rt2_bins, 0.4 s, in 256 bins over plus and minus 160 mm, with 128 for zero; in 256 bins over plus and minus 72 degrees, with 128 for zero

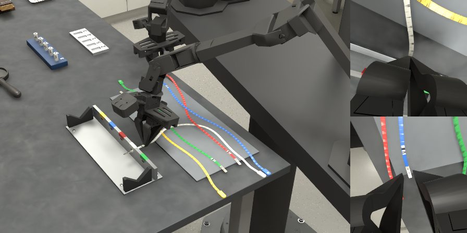R 345 -118 35, 0 0 -100, 98 20 0, 16. L 496 161 27, 23 9 -97, -35 94 0, 0. Camera 842 1137 859, -32 -74 -59, -92 39 1

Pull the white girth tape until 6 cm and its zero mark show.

0 128 128 128 128 128 128 192 126 134 127 128 128 112 255
